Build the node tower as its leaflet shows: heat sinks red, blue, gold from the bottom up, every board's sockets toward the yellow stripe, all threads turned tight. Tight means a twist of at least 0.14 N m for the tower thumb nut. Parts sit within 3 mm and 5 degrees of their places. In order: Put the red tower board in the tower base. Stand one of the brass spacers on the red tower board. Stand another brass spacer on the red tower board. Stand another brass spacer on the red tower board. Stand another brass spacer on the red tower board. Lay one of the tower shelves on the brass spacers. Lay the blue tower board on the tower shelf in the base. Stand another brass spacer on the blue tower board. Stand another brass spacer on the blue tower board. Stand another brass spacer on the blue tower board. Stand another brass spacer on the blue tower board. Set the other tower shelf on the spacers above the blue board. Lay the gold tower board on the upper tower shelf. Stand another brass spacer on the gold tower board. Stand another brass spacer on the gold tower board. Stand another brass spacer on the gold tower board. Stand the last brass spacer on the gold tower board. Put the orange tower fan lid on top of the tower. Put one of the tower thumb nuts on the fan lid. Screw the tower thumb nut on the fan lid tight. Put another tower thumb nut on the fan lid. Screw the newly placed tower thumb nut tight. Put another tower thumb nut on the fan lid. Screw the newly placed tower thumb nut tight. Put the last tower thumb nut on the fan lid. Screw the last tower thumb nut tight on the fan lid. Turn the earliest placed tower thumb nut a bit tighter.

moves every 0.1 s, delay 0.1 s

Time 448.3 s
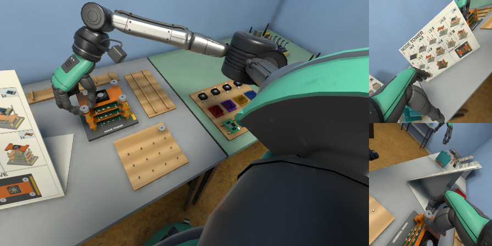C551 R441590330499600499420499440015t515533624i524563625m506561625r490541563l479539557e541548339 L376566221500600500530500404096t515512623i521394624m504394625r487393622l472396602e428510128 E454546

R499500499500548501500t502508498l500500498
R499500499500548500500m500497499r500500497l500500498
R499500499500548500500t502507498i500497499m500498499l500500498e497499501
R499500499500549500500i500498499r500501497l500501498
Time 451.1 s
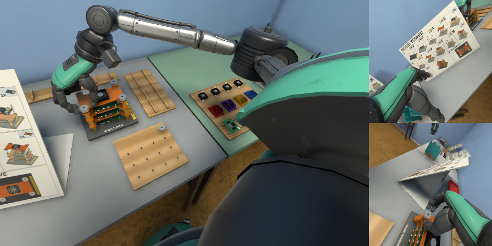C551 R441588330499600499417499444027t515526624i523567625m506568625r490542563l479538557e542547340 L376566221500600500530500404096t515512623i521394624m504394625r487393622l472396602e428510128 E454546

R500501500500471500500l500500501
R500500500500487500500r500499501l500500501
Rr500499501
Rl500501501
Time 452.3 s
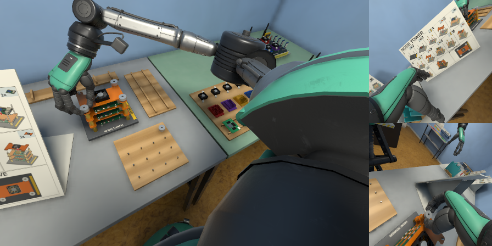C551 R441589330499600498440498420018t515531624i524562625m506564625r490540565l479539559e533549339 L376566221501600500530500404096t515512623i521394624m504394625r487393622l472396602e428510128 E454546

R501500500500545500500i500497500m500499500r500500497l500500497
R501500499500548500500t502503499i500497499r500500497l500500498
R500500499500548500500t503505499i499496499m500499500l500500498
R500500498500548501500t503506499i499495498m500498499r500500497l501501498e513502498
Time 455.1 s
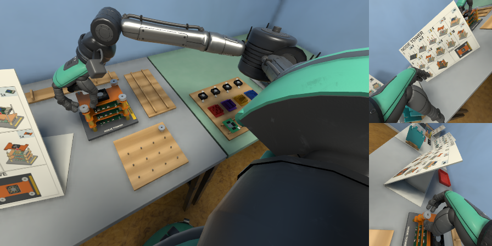C551 R441588330499600499404499472027t514526624i524567625m506567625r490540562l478540555e548545339 L376566221500600500530500404096t515512623i521394624m504394625r487393622l472396602e428510128 E454546

R500502500499452500500t501500500r500500502l500500502
R499502500499456501500r500500502
R499501500500467501500r500500502l500500502e471500498
R500501499500483500500r500500502
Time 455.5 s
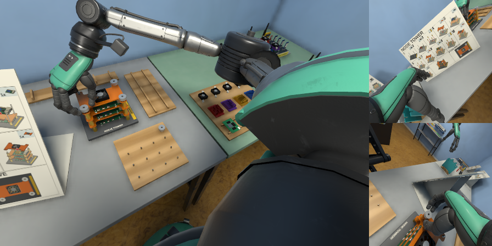C551 R441589330499600497442497419027t515526624i524567625m506568625r490540564l478540558e536549339 L376566221500600500530500404096t515512623i521394624m504394625r487393622l472396602e428510128 E454546

Rl501500501
R501500500r500500501
Rl501499500
Rl500499501
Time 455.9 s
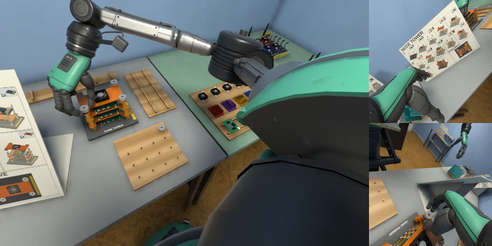C551 R441589330499600497449497414027t515526624i524567625m506568625r490540566l479540559e531548339 L376566221500600500530500405096t515512623i521394624m504394625r487393622l472396602e428510128 E454546

Rt500502500i500499500m500497500
Rt500505500i500496500m500495500
Rm500495500
R500500500501501500500t500504500i500496500
R500500500500503500500t500501499i500501500m500499499
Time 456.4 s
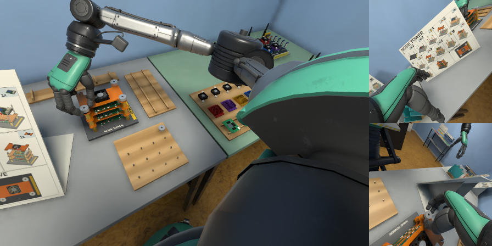C551 R441589330499600497449497414020t515529624i524564625m506563626r490540566l478539560e532548339 L376566221500600500530500404096t515512623i521394624m504394625r487393622l472396602e428510128 E454546

R500500500500514500500t501505499i500499500m500497499r500500499l501500499
R500500500500528500500t501507498i499498499m500496498r500500497l501500497
R501500500500540500500t500504500i500499500m500498500
R501500499501546500500t501504499m500498499r500500497l500500497
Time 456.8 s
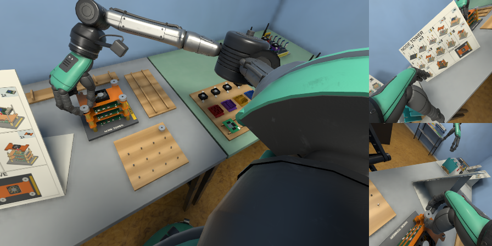C551 R441589330499600498432498427016t515531624i524563625m506561625r490540565l479539559e537548339 L376566221501600500530500404096t515512623i521394624m504394625r487393622l472396602e428510128 E454546

R501500499501548500500t501505499i500499500r500500497l500500498e530490500
R500500499500548501500t502506498i499497499m500497498l501500498
R499500499500548501500t502506498i499496499m500496499r500500497l501501498
R499500498500548501500t503508498i499496499l501501498
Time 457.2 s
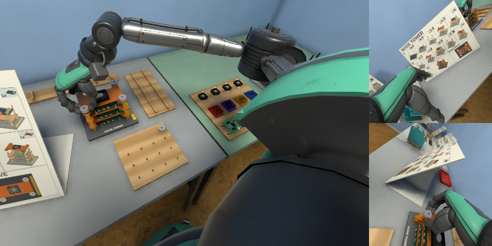C551 R441590330499600500401499487015t514532624i524563625m506561624r490540561l479539555e549546339 L376566221500600500530500404096t515512623i521394624m504394625r487393622l472396602e428510128 E454546

R499500498500549500500r500501497l500500498
R499500498500550500500t503510498i500496499m499496499l500500498
R498500499500551500500r500501498e464508500
R498500499501551500500l500501499
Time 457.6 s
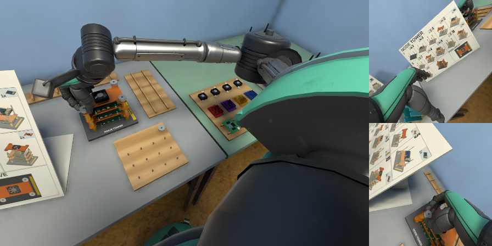C551 R441590330499600500416499555014t514532624i523562625m506560625r490541558l479540553e545548339 L376566221500600500530500404096t515512623i521394624m504394625r487393622l472396602e427510128 E454546

R498500499501547499500t504509498m500497499r500501499l500501499
R498499499500541499500t504508498i499498499m500498499
R498499499500528499500t504507498r499501499l500501499
Rt504506499i500499500r499501499l500501500
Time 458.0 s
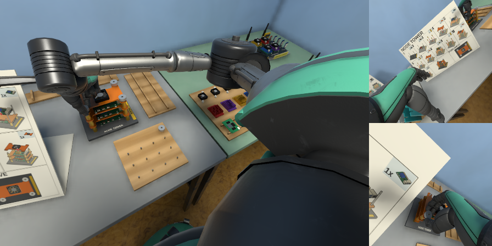C551 R441590330499600501469499595014t513532624i524562625m506560625r490542557l478541551e528552337 L376566221500600500530500404096t515512623i521394624m504394625r487393622l472396602e428510128 E454546

R499500499500503499500r500501500
Rt505507498i500498500
R498500500t504506498m500498499
R498499500500489499500t502502500i500499500m500499500e508494504
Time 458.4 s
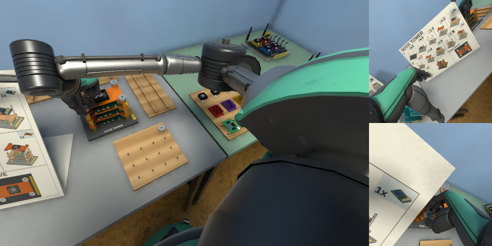C551 R441590330499600501480499598014t514532624i524562625m506560625r490543557l478542551e525553336 L376566221500600500530500404096t515512623i521394624m504394625r487393622l472396602e427510128 E454546

R498498500500474499500t499500500i500501500m500501500
R500497500500461499500t500499500
R501496501500453500500t500499500i500503500m500502500
R501496501500450500500t500498500i500503500m500502500e543487504
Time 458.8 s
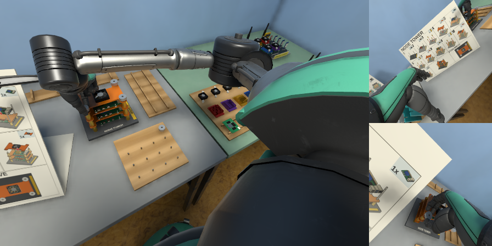C551 R440589330500600501449499586018t513530624i524563625m505562625r490543557l478542551e534550339 L376566221501600500530500404096t515512623i521394624m504394625r487393622l472396602e428510128 E454546

R501497501500450500500t499497500i500504500m500503500e536485502
R501498501500451500500t499497500i500502500m500503500
R501500501499451500500t500498500m500504500r500498502l500499501
R501500502499452500500t501499500i500501500r500498504l501497503
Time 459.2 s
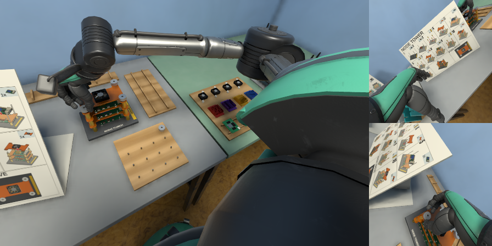C551 R441588330499600501405499530024t513527624i524567625m505565625r490543557l478542551e548545340 L376566221500600500530500404096t515512623i521394624m504394625r487393622l472396602e428510128 E454546

R500500502499452500500m501502500l500499503
R500501501499451500500t501500500l501499506
R500503500499451500500r500501504
R500503500499453501500
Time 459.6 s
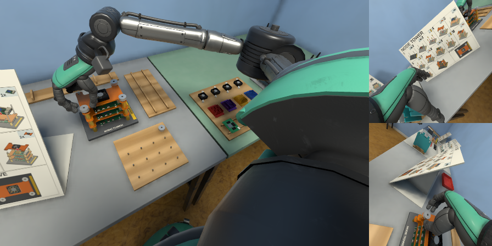C551 R441588330499600499408499461027t514526624i524568625m506568625r490541561l478540555e546545340 L376566221500600500530500404096t515512623i521394624m504394625r487393622l472396602e428510128 E454546

R500503500499457500500r500501503l500500502
R500501500500469500500r499500502
R499500500500485500500
Rr500499501
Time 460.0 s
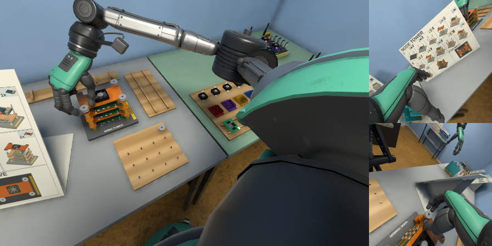C551 R441589330499600497446497416027t514526624i524568625m506568625r490541564l479539559e533548339 L376566221500600500530500404096t515512623i521394624m504394625r487393622l472396602e428510128 E454546

Rt501500500
Rr500499501
hold
Rt500503500i500498500m500497500
Rt500505500i500496500m500495500
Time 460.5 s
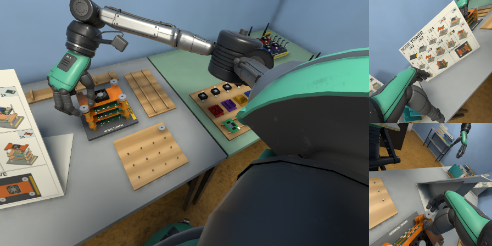C551 R441589330499600497449497414027t515526624i524568625m506568625r490540566l479539560e532548339 L376566221500600500530500405096t515512623i521394624m504394625r487393622l472396602e428510128 E454546

R501500500t500505500m500495500
Rt500504500i500496500m500496500
R500500500500503500500t500504499i500499500m500498499
R500500499500516500500t501508497i499497499m500497498r500501498l500500498
